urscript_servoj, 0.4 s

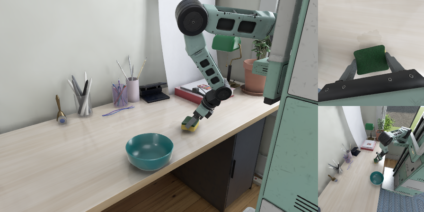R joints -57 76 -16 139 2 -64 -149, 525 60 39, 51 24 -83, 42 -91 0, 77. Torso joints 771. Camera -119 783 549, 71 -58 -41, -63 -77 0
servoj([-0.9976, 1.3183, -0.2867, 2.4340, 0.0377, -1.1168, -2.6042])
rq_move(76)
set_torso([0.771])

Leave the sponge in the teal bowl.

servoj([-1.1569, 1.0791, -0.3235, 2.4857, 0.0044, -0.9149, -2.6231])
rq_move(79)
